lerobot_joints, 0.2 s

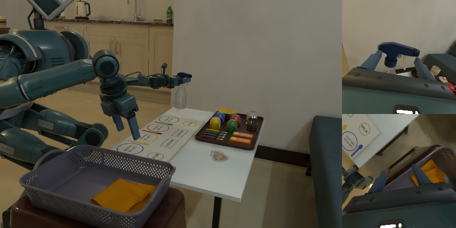R joints 66 67 -51 94 -89 91 -26, 492 -362 234, 19 25 -95, 77 -64 -1, 70. L joints 22 51 -24 93 -33 -69 -96, 564 549 220, 62 78 -1, 78 -62 -1, 88. Torso joints 15. Base. Camera 709 -1117 543, -12 94 -31, 99 13 4
{"right_j1.pos": 66.1, "right_j2.pos": 67.0, "right_j3.pos": -51.2, "right_j4.pos": 94.2, "right_j5.pos": -89.2, "right_j6.pos": 90.8, "right_j7.pos": -25.9, "right_grip.pos": 64, "left_j1.pos": 22.2, "left_j2.pos": 50.6, "left_j3.pos": -24.4, "left_j4.pos": 93.4, "left_j5.pos": -33.4, "left_j6.pos": -69.4, "left_j7.pos": -95.9, "left_grip.pos": 80, "t1.pos": 14.8, "forward.pos": 0.0, "left.pos": 0.0, "turn_left.pos": 0.0}

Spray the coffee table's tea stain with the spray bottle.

{"right_j1.pos": 65.8, "right_j2.pos": 66.8, "right_j3.pos": -51.6, "right_j4.pos": 83.1, "right_j5.pos": -90.7, "right_j6.pos": 91.0, "right_j7.pos": -37.2, "right_grip.pos": 64, "left_j1.pos": 28.2, "left_j2.pos": 50.6, "left_j3.pos": -24.2, "left_j4.pos": 89.2, "left_j5.pos": -30.5, "left_j6.pos": -66.4, "left_j7.pos": -99.8, "left_grip.pos": 80, "t1.pos": 14.8, "forward.pos": -0.2, "left.pos": 0.0, "turn_left.pos": 0.0}
